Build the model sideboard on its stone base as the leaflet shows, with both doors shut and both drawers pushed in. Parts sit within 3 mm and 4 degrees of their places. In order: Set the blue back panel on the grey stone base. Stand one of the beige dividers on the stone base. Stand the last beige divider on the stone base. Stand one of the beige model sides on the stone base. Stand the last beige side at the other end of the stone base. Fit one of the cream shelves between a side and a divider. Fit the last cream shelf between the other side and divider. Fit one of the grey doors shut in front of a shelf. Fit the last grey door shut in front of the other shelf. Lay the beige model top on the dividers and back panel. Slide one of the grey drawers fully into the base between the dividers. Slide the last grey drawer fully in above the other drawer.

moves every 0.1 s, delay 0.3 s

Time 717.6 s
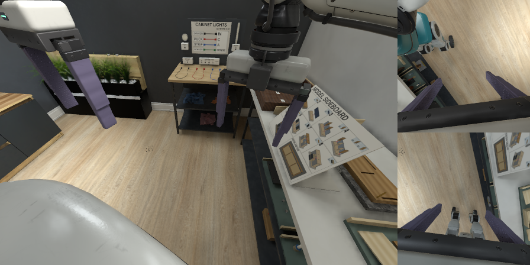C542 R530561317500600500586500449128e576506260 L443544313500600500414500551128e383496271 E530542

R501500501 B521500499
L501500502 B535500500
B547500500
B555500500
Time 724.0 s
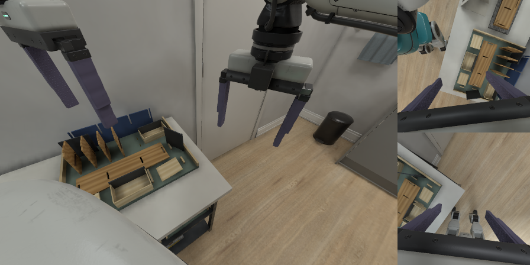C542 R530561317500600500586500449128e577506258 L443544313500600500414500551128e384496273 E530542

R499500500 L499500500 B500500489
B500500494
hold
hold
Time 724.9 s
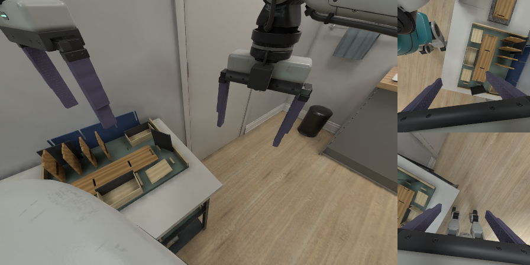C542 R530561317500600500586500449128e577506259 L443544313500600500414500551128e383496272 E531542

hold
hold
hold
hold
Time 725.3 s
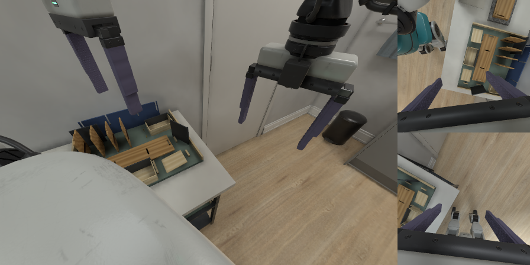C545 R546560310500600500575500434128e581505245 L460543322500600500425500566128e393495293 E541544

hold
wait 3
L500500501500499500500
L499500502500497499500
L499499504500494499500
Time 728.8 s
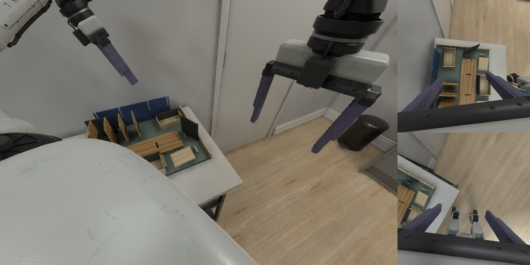C545 R549560309500600500573500432128e581505242 L438559377534594507570480432128e389530310 E543545

L493517517487461500500e508508512
L493516516487462501500e508505511
L493516516488463502500e508504510
L493514515490463502500e508503510
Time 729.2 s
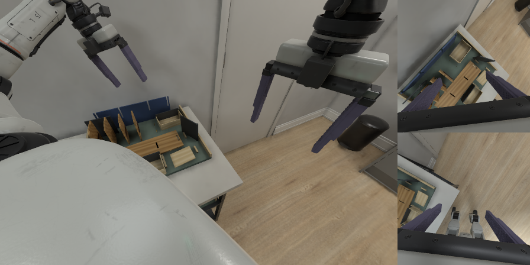C545 R549560309500600500573500432128e582505242 L434567385531595507595470490128e392534315 E543545

L493513514490464502500e507502509
L492511513491465503500e508501510
L493509513492466504500
L492508512493468504500
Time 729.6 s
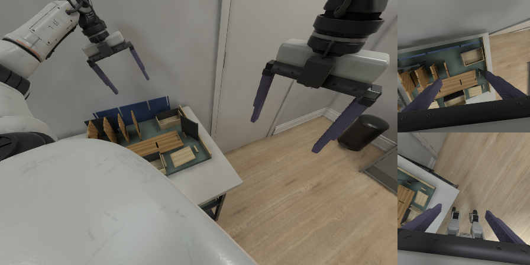C545 R549560309500600500573500432128e581505242 L431574392525597505584475548128e396535320 E543545

L492507511494469503500
L492505510496470504500
L491503509496471504500e507498506
Re500498500 L491502509497473504500e506494505
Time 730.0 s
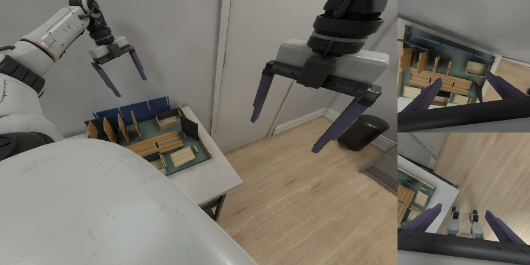C545 R549560309500600500573500432128e581505242 L427578397518598505551487585128e401536324 E543545

L491502508498475504500e507495504
L492500508498475504500e507496505
L492499507499477504500e507496504
L492499506499480504500e506495502
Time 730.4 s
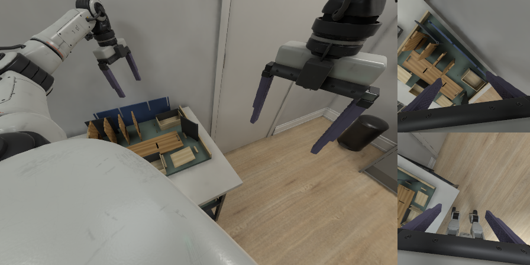C545 R549561309500600500573500432128e582505242 L424579401509599505512493599128e404535327 E543545

L492498505500482503500
L493498504500484502500
L494498504500487502500
L495498503501489502500
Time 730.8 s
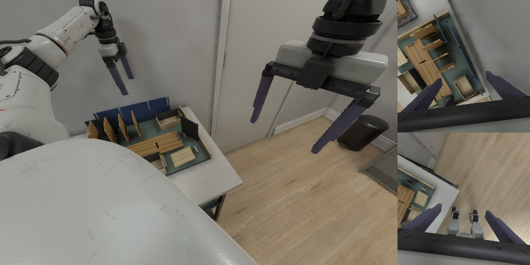C545 R549561309500600500573500432128e581505242 L420579404502600506480495598128e406533329 E543545

L496498502501491502500
L496499502500493502500
L498499501500495501500
hold
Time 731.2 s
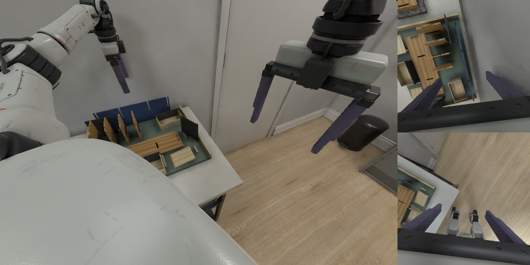C545 R549561309500600500573500432128e581505242 L418578405498600507463493593128e407532330 E543545

L499500500500499500500
hold
hold
hold
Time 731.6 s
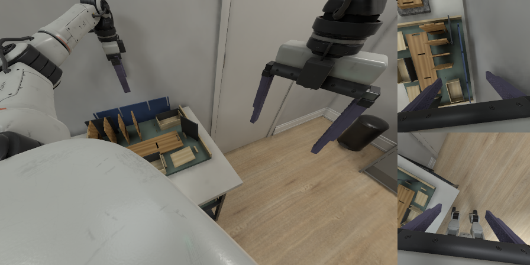C545 R549561309500600500573500432128e582505242 L417578405497600506458493590128e408532330 E543545

hold
R507500490500501500500 L501510500
R515501479500503500500 L501521500500500500490
R521501469500504500500 L500527500
R525501463500505500500 L500529500500501500464
R526501461500505501500 L500525500
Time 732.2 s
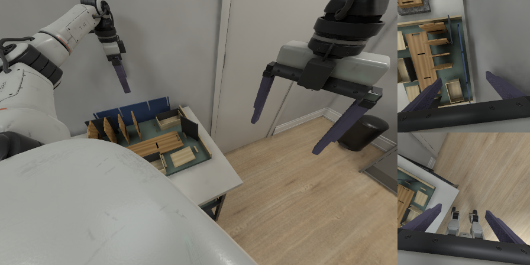C545 R551561306500600500572500431128e586504238 L417581405497600506458493591128e407533329 E543545

R527501461499505501500 L500518500500500500469
R527502460499505500500e524500461 L501514500
R527502460499505500500 L501514500500500500474
R526501460499505500500 L500513500
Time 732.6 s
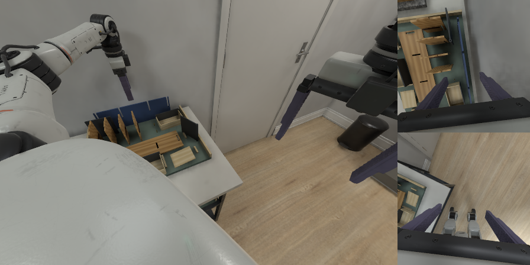C545 R562561290500600501567501426128e601505222 L417592406497600506459493591082e405535328 E543545

R527501460499505500500 L500511500501500499490
R527501460499506500500 L500509500
R527501460499506500500e511506457 L500505500500500500500
R527501461499505500500e508507457 L500502500
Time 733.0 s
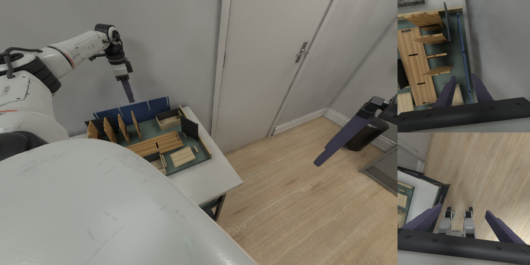C545 R574562272500600501561501421128e610507203 L417598406497600506459493591036e405536328 E543545

R526502461499505500500e506511457
R526502461499505500500e503513457
R527501461499505500500e500513458 L500500500
R527501460499505500500e498515458
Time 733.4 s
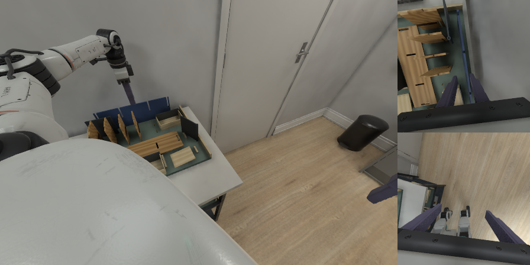C545 R586563254500600501554501416128e614511183 L417601406497600506459493591036e405536328 E543545

R527501460499505500500e495515460
R527502461499505500500
R527501461499505499500
R526501462499505499500
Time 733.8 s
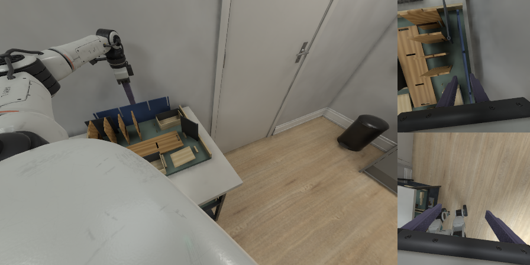C545 R597563236499600501547501412128e613518163 L417601406497600506459493591036e405537328 E543545

R524501464499505500500
R520501471499504500500
R514501480
R507500490499501499500
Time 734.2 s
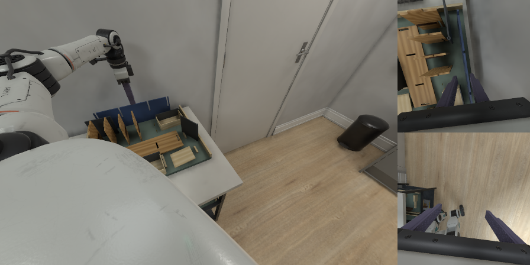C545 R609564219499600501540501408128e608526148 L417600406497600506459493591036e405536328 E543545

hold
R500500501
hold
L499502500
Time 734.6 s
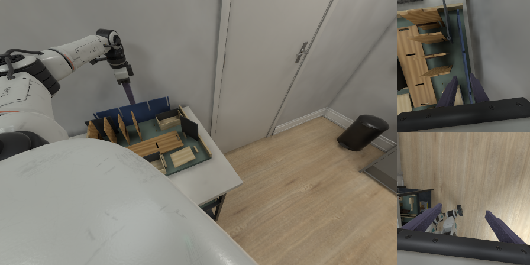C545 R614564212499600500537501407128e606529144 L417600406497600506459493591036e405536328 E543545

L497512502
L496522504500499500500
L497528504
R500500500 L498530502
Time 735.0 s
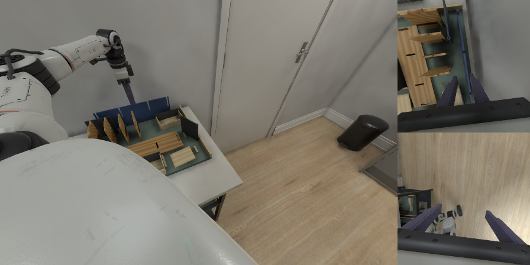C545 R614564212500600500537500407128e607528144 L417601406497600506459493591036e405537328 E543545

L499527501
L499522501501500500500
L500512501
hold
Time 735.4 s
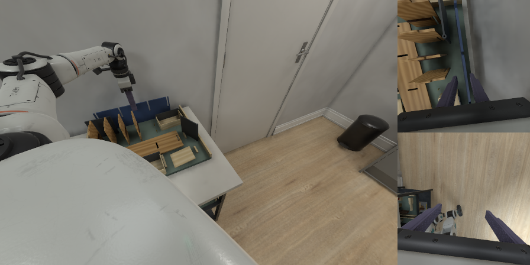C545 R614564212500600500537500407128e607528144 L416614407497600506458493590036e407539329 E543545

hold
L500500500500500500464
hold
hold
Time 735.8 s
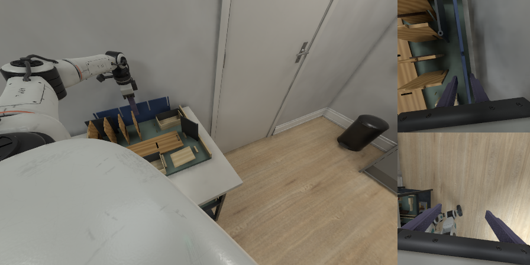C545 R614564212500600500537500407128e607528144 L416618407497600507458493590036e407539329 E543545

hold
hold
hold
hold
hold
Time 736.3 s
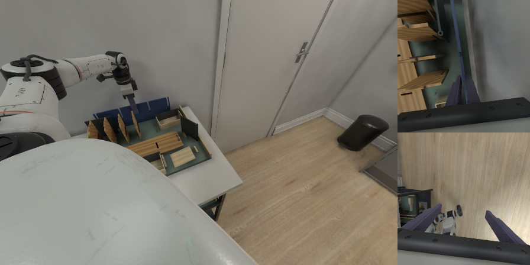C545 R614564212500600500537500407128e607528144 L416618407497600506458493590006e407539329 E543545

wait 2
L500492500
L500482500
L500470501
L500461500
L500452500
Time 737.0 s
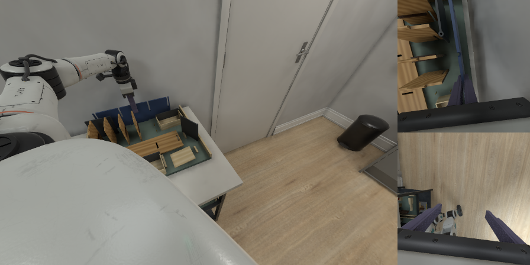C545 R614564212500600500537500407128e607528144 L416615407497600506458493590006e406539329 E543545

L500447500
L500445500
L501447498500501500500
L505458491499506500500
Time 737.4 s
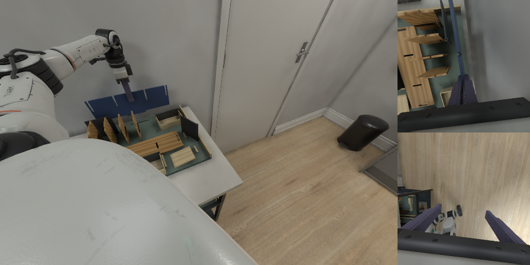C545 R614564212500600500537500407128e607528144 L416594407497600506458493590006e406536329 E543545

L509470481499512500500
L516484467498522500500
L521494455496530499500
L521499453496532499500
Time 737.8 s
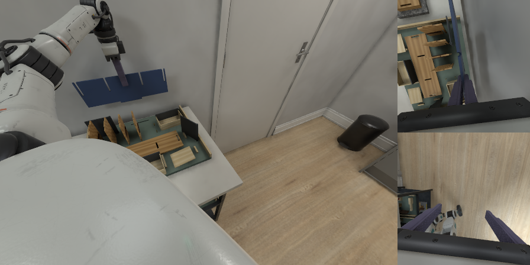C545 R614564212500600500537500407128e607528144 L418576403498600506467493594006e406533329 E543545

L520500457496529499500
L515501466496522500500
L510501477497515500500
L506500489498507499500
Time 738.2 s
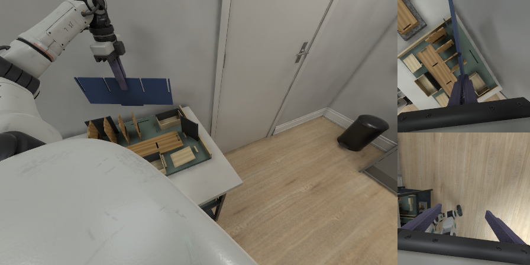C545 R614564212500600500537500407128e607528144 L426574384500600503512497599006e396536320 E543545

L502500497499502499500
hold
hold
hold
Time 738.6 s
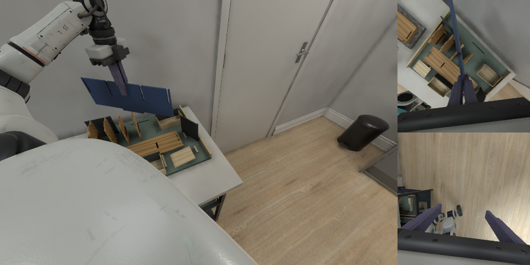C545 R614564212500600500537500407128e607528144 L429574378500600500525500597006e394537318 E543545

hold
L501499500
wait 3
B500500502
B500500511
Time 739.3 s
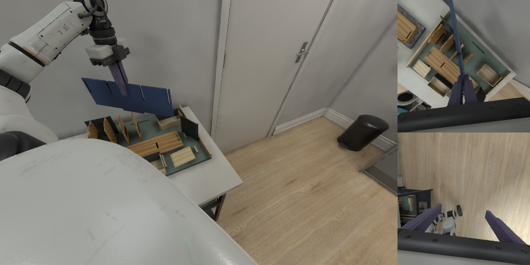C545 R614564212500600500537500407128e607528144 L429574378500600500525500597006e395537318 E543545

B500500523
B500500535
R500500501 L499500500 B500500546
R500500501 L499500499 B500500555
B500500563
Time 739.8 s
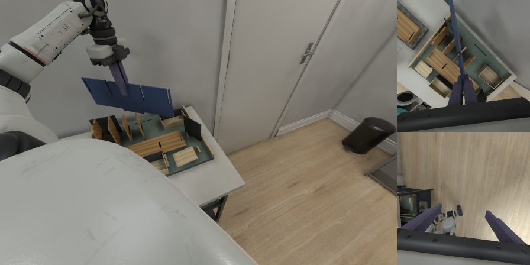C545 R614564212500600500537500407128e608528146 L429574378500600500525500597006e393537317 E543545

L499499500 B500500569
L499499500 B500500573
R500500500 B500500574
B500500574
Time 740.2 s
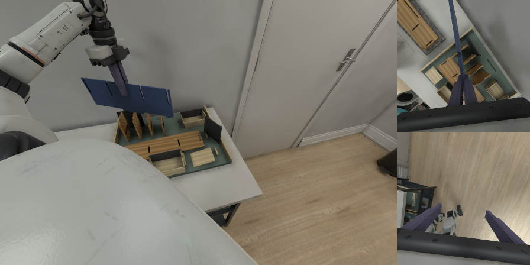C545 R614564212500600500537500407128e609528148 L429574378500600500525500597006e391537315 E543545

R500500500 B500500572
B500500568
B500500562
B500500554
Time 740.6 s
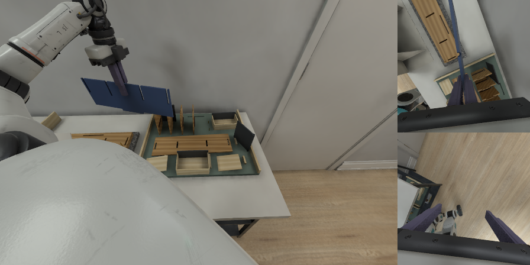C545 R614564212500600500537500407128e609528148 L429574378500600500525500597006e391537315 E543545

B500500545
R500500499 L501499500 B500500535
B500500523
L501499500 B500500511
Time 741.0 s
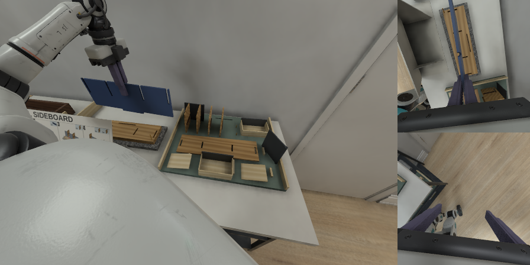C545 R614564212500600500537500407128e608528146 L429574378500600500525500597006e393537316 E543545

R501500499 L502499500
hold
R500500499
hold
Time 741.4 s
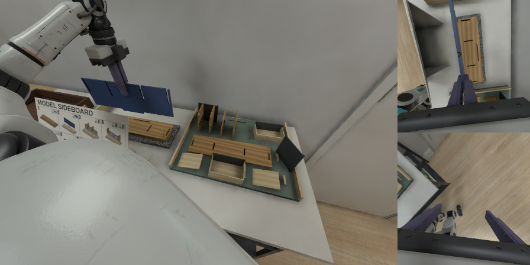C545 R614564212500600500537500407128e607528144 L429574378500600500525500597006e395537318 E543545

hold
hold
L497508509
L494518520
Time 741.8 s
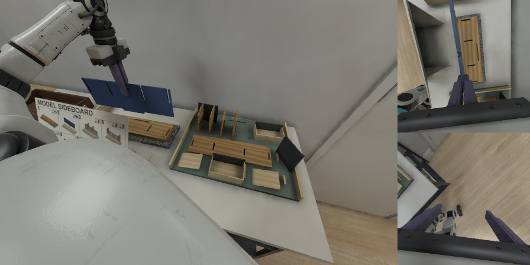C545 R614564212500600500537500407128e607528144 L429574378500600500525500597006e395537318 E543545

L491529530
L489535537501501500500
L487537539
L487535537501500501500
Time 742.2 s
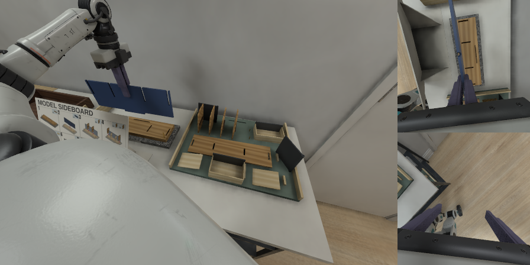C545 R614564212500600500537500407128e607528144 L427582386500600499525501597006e397536321 E543545

L490527529
L493517520
L497507510
L499501503
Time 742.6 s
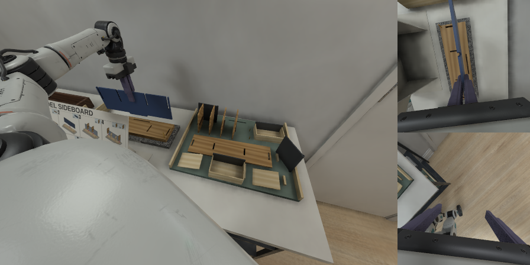C545 R614564212500600500537500407128e607528144 L422597401500600499526501597006e406536328 E543545

hold
hold
L501510500
L501519499
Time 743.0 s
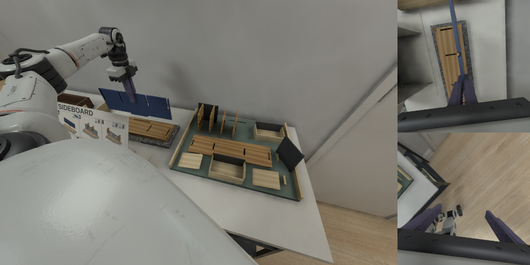C545 R614564212500600500537500407128e607528144 L421599404500600500526500597006e407537330 E543545

L500520499
L500515500500500499500
L500510500
L501507500
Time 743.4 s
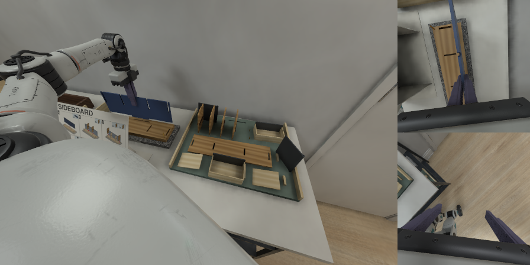C545 R614564212500600500537500407128e607528144 L421606403500600500526500597006e407538330 E543545

L500506500
L500506500
hold
L501501500
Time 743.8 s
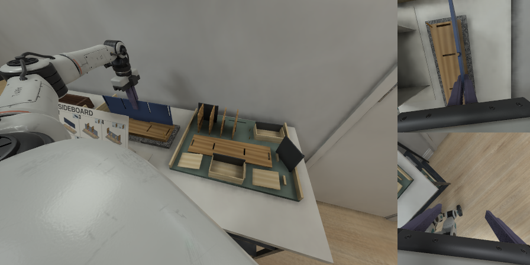C545 R614564212500600500537500407128e607528144 L421610404500600500526500597006e407539330 E543545

hold
hold
L500500500
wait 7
L500500500500500500518
hold
hold
hold
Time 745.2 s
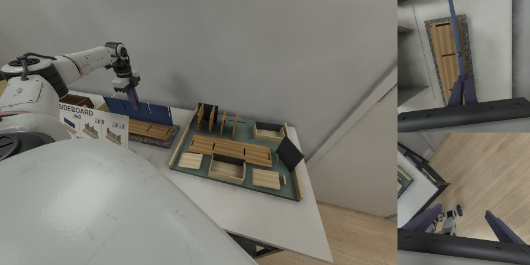C545 R614564212500600500537500407128e607528144 L421611404500600500526500597006e407539330 E543545

L500498500
L500490500
L500481500
L500472500
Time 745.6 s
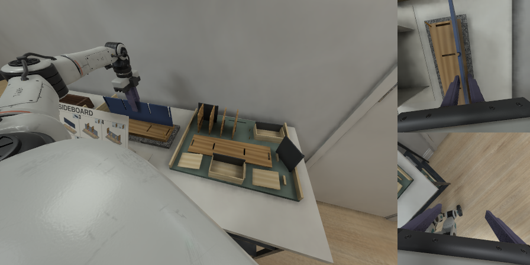C545 R614564212500600500537500407128e607528144 L421611404500600500526500597024e407539330 E543545

L501468500
L500473500
L502482500500501500500
L511492501500504501500
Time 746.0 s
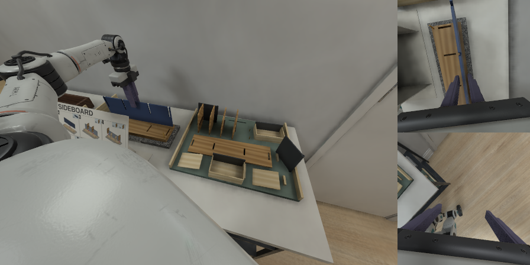C545 R614564212500600500537500407128e607528144 L421601404500600500526500597024e407537330 E543545

L522499502501509501500
L537502503501515502500
L548502504502519503500
L555502505502522503500
